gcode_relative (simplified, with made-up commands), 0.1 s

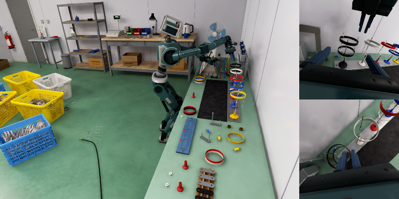R 655 -178 274, 32 -39 -87, -73 -68 3, 15. L 569 -65 210, 83 -54 -10, -54 -84 1, 110. Base. Camera 24 -2114 887, -10 88 -47, 99 8 -6

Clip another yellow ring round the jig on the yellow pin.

T1 G91 G1 X-7.8 Y1.9 Z2.8 A0.0 B0.0 C2.0 S22.0
